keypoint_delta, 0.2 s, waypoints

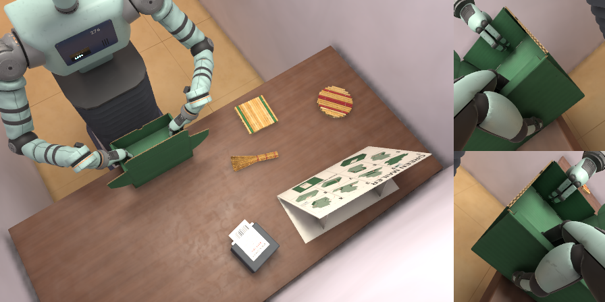R -343 1238 449, 0 100 0, 88 0 47, 16, tips 13 28 103, 18 56 105, 3 57 105. L -146 1242 574, 0 100 0, 79 0 61, 3, tips 10 -33 103, 16 -48 104, 4 -50 104. Base. Camera 2051, 3 93 37, 100 -3 0

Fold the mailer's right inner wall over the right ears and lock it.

R499499498515501510487501494t502526489i499482494m500488496 L500503500498501499505501504t504475488i501516492m500509495 B499499500
